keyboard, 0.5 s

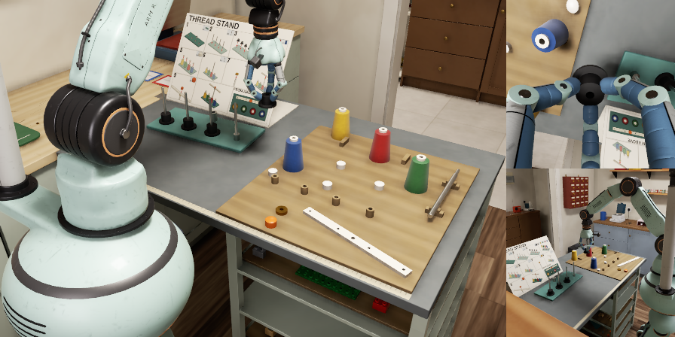R 25 511 1180, 2 100 0, -69 1 72, 24, tips 0 -21 146, 17 10 146, -17 10 146. Base. Camera 707, -1 53 85, 100 2 0

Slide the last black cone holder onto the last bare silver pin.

> a78 f24 w80 x15
